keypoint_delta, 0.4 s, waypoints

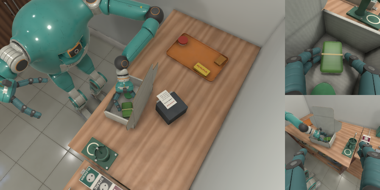R -404 779 367, 84 53 1, 1 0 -100, 126, tips 0 -75 146, 12 74 147, -12 74 147. L -94 1071 441, 8 70 -71, -99 1 -10, 60, tips 0 39 145, 12 -38 147, -12 -39 147. Base. Camera 1904, -1 90 43, 100 1 0

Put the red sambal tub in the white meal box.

L499406504494503500513503505t500505500i500495500m500496500 B500500500
